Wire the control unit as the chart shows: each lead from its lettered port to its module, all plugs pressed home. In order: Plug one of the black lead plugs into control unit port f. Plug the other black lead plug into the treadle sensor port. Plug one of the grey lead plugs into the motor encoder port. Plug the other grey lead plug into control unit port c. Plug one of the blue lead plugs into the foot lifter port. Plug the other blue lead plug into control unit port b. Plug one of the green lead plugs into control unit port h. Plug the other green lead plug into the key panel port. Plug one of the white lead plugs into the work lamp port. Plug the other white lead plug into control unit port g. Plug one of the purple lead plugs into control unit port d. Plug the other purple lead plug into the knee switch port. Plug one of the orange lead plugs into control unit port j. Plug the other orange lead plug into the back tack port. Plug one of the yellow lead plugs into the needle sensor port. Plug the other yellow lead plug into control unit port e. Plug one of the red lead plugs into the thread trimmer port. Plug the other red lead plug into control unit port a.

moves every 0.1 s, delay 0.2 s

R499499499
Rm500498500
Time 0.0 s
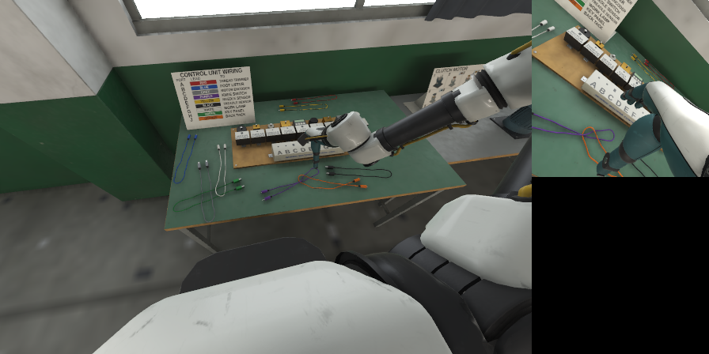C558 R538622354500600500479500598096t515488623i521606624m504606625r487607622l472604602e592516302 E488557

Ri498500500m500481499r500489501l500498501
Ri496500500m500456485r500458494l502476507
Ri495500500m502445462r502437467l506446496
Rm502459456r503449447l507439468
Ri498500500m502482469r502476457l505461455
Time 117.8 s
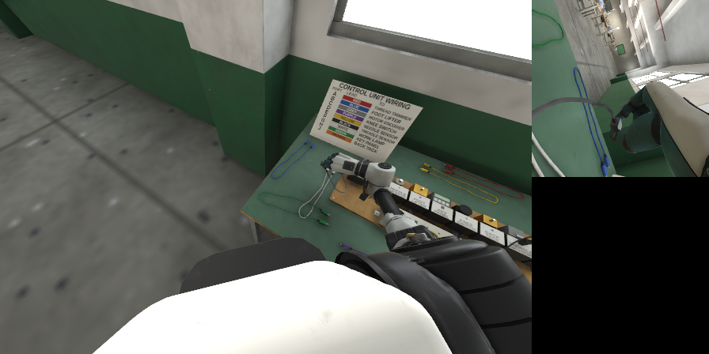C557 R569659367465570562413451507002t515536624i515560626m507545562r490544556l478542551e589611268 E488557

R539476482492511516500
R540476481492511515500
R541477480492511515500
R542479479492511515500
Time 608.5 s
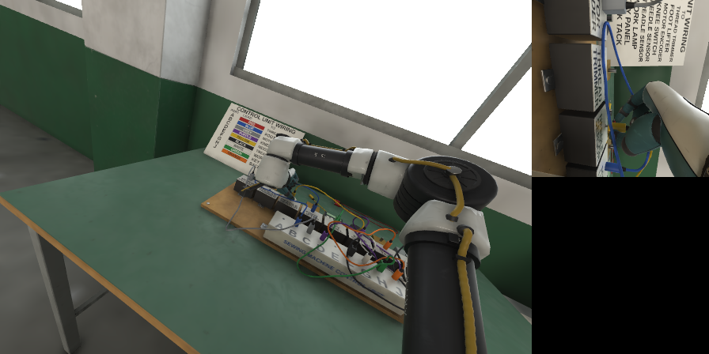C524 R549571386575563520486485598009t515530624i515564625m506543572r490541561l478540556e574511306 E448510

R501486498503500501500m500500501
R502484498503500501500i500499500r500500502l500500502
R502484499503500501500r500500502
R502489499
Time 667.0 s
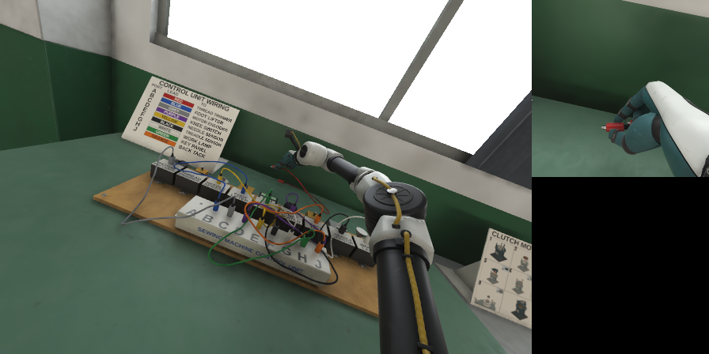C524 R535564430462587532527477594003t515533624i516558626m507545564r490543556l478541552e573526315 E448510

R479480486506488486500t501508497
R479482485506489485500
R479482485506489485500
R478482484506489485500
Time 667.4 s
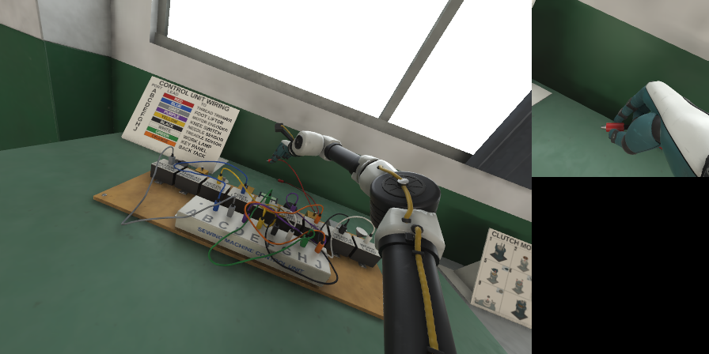C524 R527556426475591534505467594003t516534624i516558626m507545564r490543556l478541552e571520313 E448510

R479483484506489486500
R478482482507489486500
R477482481507489485500
R475480478507489485500
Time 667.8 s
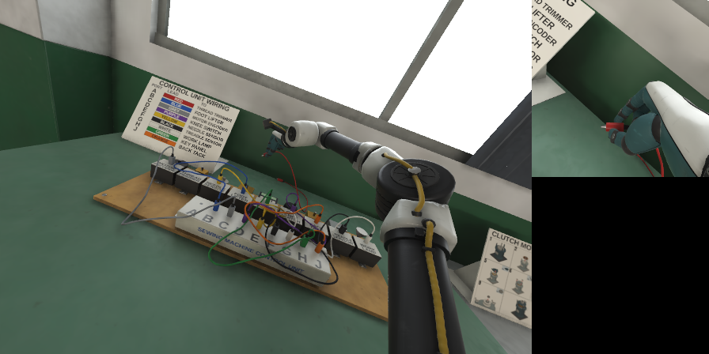C524 R518549420491591539481459589003t516534624i516558626m507545564r490543556l478541552e569514310 E448510

R474480475507489485500
R473480468507489486500
R472482461507489486500
R475485457507490485500
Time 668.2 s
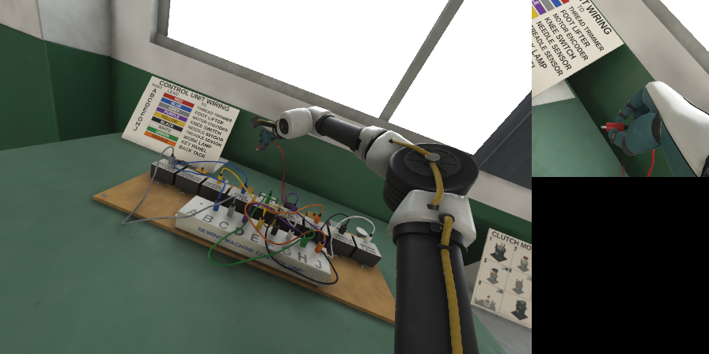C524 R509543413502588547461457582003t516534624i516558626m507545564r490543556l478541552e566506305 E448510

R481489455508490485500t500510498i502490497
R488493458508490485500i501494497
R494495461508490485500t500505499i501493497
R497496471507492488500t499499501i500500501m499498511r500498510l501498508
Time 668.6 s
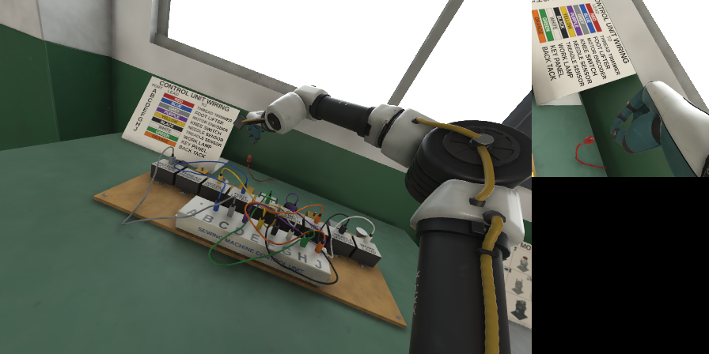C524 R500538397512581557441459570000t516540623i517552624m507545564r490543556l478541552e567497297 E448510

Rt499500502
Ri500499501
Rt499503500r500500502
R500498498500500500500t500504499i500496499
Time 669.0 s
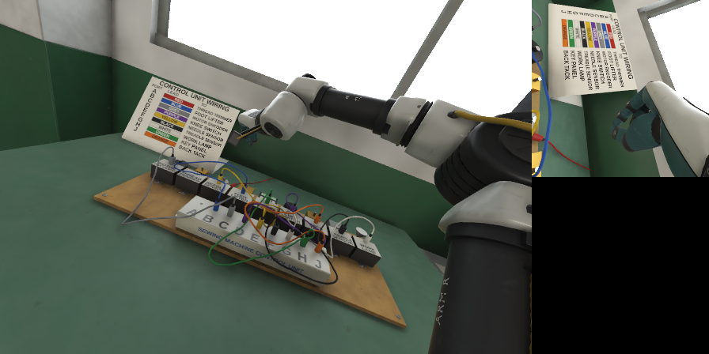C524 R499537388517574565430463561000t515539624i517553625m506543573r490540565l479539559e569495294 E448510

Rt501511496i502489496m500500498r500500498l500500498
Rt502515495i503485494m500500497r500500497
Rt500505498i501495498m500500497r500500497l501500497
Rt500504499m501500497r500500497
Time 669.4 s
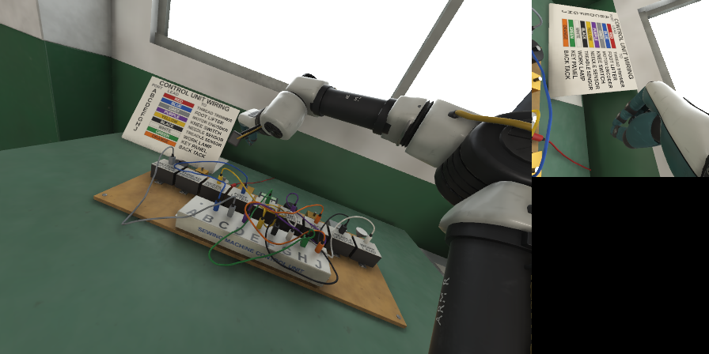C524 R499537388517575564430463561000t515541624i517551625m506543573r490541564l479539558e569495293 E448510

Ri499496499m501500497r500500497l500500498
Rm500500497l500501498
Rr500501498
Rr500501499
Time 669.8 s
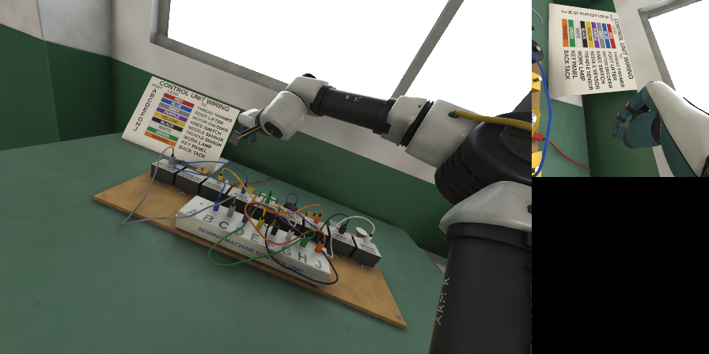C524 R499537388517575564430463561000t515541624i517552626m507543569r490540561l479539556e569495293 E448510

hold
hold
hold
Rt500504498
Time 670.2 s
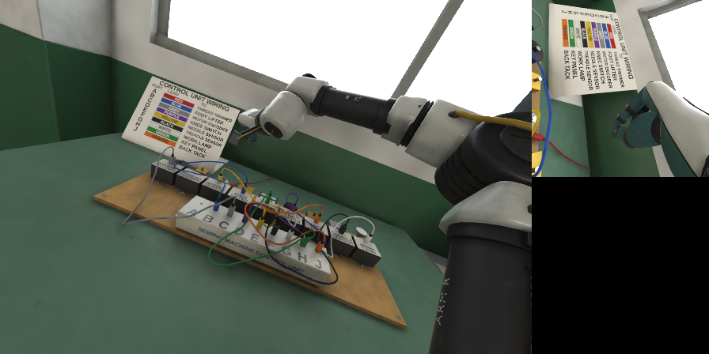C524 R499537388517575564430463562000t515540625i517552626m506543568r490541560l479540555e569495293 E448510

hold
hold
Ri501496499
Rt501504499
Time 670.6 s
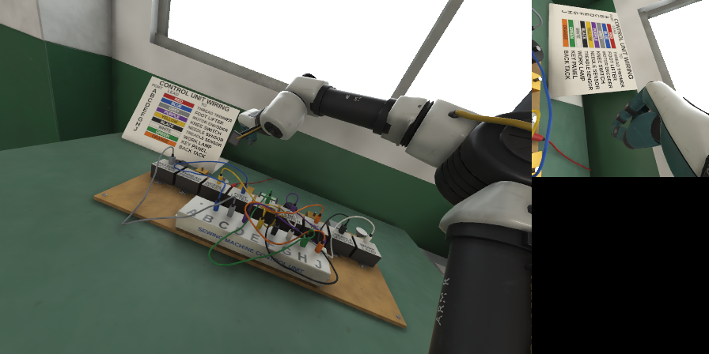C524 R499537388517575564430463562000t514540624i517551626m506543568r490541560l479540555e569495293 E448510

hold
hold
Ri501497499
hold
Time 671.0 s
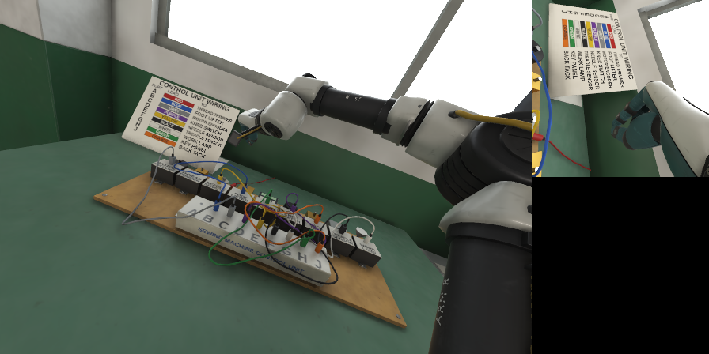C524 R499537388517575564430463562000t515540624i517551626m506543568r490541560l479540555e569495293 E448510

Rt500504498
Rt500504498i500499499r500500501
Rm500500501l500500501
hold
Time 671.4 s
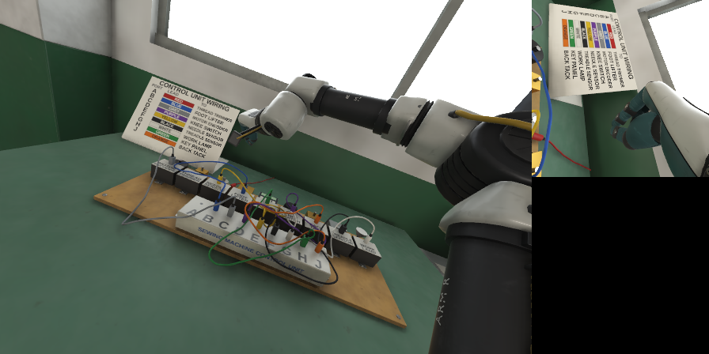C524 R499537388517575564430463562000t515539624i518550625m506543568r490541560l479540555e569495293 E448510

hold
hold
hold
Rm500500499
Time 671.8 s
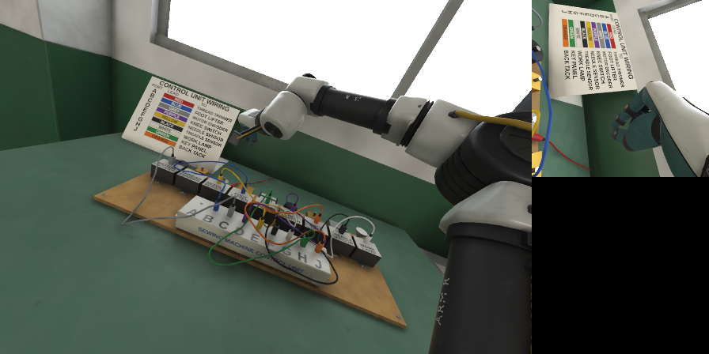C524 R499537388517575564430463562000t515538624i518549625m506543569r490541561l479540555e569495293 E448510

hold
hold
hold
Rt500504499
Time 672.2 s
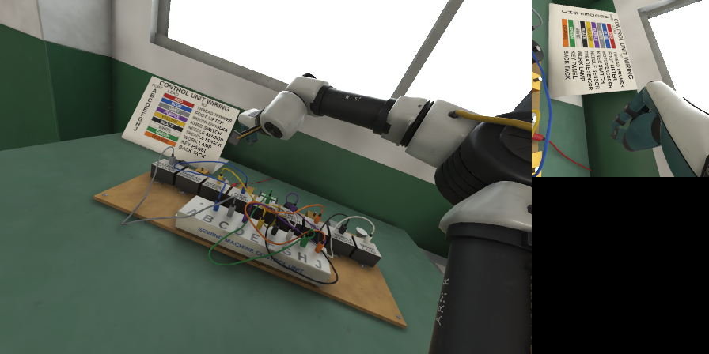C524 R499537388517575564430463562000t515538624i518549625m506543568r490541561l479540555e569495293 E448510

hold
Rt500504498i500501500
hold
hold
